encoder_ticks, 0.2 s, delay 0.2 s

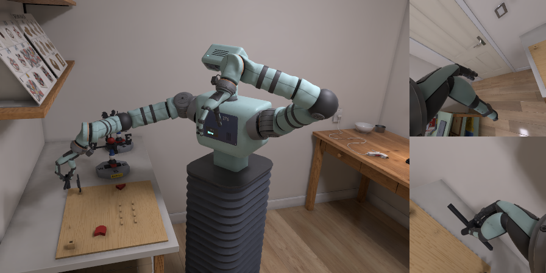R joints 60 52 -41 81 70 -103 98, 621 -334 214, 0 0 -100, 83 -56 1, 8, tips 13 29 104, 19 49 105, 2 49 105. L joints 117 81 -69 116 130 -109 98, 423 201 500, 0 0 -100, -100 0 0, 81, tips 13 10 103, 18 -89 104, 3 -90 105. Torso joints 297. Base. Camera 1158 757 807, -74 -58 -34, -63 78 4
2728,2643,1581,2971,2842,876,3161,8,13,29,104,19,49,105,2,49,105,3381,2970,1263,3367,3529,812,3159,81,13,10,103,18,-89,104,3,-90,105,297,0,0,2048

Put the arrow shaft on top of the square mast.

2694,2802,1664,3078,3022,808,3103,0,17,58,89,17,32,96,4,39,99,3381,2970,1263,3366,3529,812,3159,81,13,10,103,18,-89,104,3,-90,105,297,0,0,2048
